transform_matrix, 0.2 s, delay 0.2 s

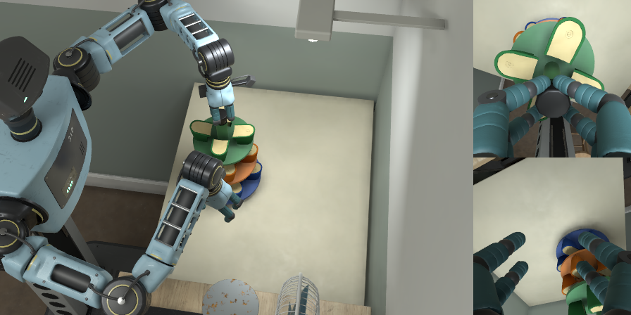R 465 3 258, 6 16 -99, -93 36 0, 55, tips 19 -36 131, 19 36 131, -19 36 131, -19 -36 131. L 432 241 304, 0 -1 -100, 37 -93 0, 2, tips 20 8 127, 19 -10 128, -19 -15 130, -19 17 130. Base. Camera 671 -664 1537, -12 53 -84, 99 16 -4
right matrix: -0.352 -0.934 0.061 0.465 -0.921 0.357 0.156 0.003 -0.168 -0.001 -0.986 0.258; gripper: 0.055; thumb: 0.019 -0.036 0.131; index: 0.019 0.036 0.131; middle: -0.019 0.036 0.131; ring: -0.019 -0.036 0.131
left matrix: 0.929 0.369 -0.001 0.432 0.369 -0.929 -0.005 0.241 -0.003 0.005 -1.000 0.304; gripper: 0.002; thumb: 0.020 0.008 0.127; index: 0.019 -0.010 0.128; middle: -0.019 -0.015 0.130; ring: -0.019 0.017 0.130
base: 0.000 0.000 0.000

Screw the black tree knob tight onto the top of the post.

right matrix: -0.352 -0.934 0.062 0.465 -0.921 0.357 0.157 0.003 -0.168 -0.002 -0.986 0.259; gripper: 0.056
left matrix: 0.792 -0.610 -0.006 0.430 -0.610 -0.792 -0.003 0.240 -0.003 0.006 -1.000 0.304; gripper: 0.000; thumb: 0.019 -0.002 0.122; index: 0.019 0.012 0.116; middle: -0.019 0.013 0.114; ring: -0.019 -0.012 0.115
